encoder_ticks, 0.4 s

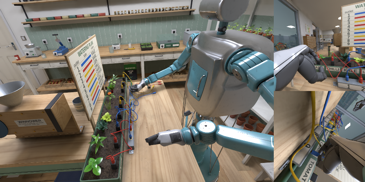R joints 9 38 -27 94 -11 2 -36, 549 -255 69, 96 -20 -19, 21 98 2, 0, tips 12 40 105, 18 55 110, 7 45 62. L joints -28 70 -1 130 -28 -35 133, 441 335 171, 63 -43 -65, -76 -50 -41, 12, tips 17 -28 106, 17 -66 108, 6 -44 74. Torso joints 380. Base. Camera 481 696 652, 1 -84 -54, -100 3 -7
2145,2479,1736,3116,1921,2071,1641,0,12,40,105,18,55,110,7,45,62,1728,2842,2039,3523,1727,1652,3565,12,17,-28,106,17,-66,108,6,-44,74,380,0,0,2048

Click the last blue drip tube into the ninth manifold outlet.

2135,2480,1750,3130,1916,2067,1638,1,19,42,103,20,50,104,7,43,69,1724,2843,2043,3525,1728,1652,3566,12,17,-27,106,17,-66,108,6,-44,73,380,0,0,2048
